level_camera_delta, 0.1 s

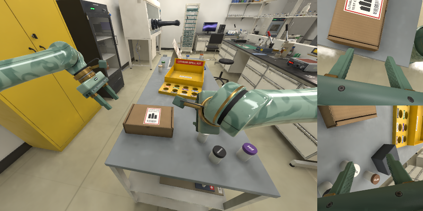R 139 266 281, 6 71 70, 7 -70 71, 60. L -202 277 367, 51 86 -5, -11 1 -99, 60. Base. Head 6 39. Camera 1306, 0 63 78, 100 0 0

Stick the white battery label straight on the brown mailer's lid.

R500500500 L490498499500500500500 B500500500 E499500
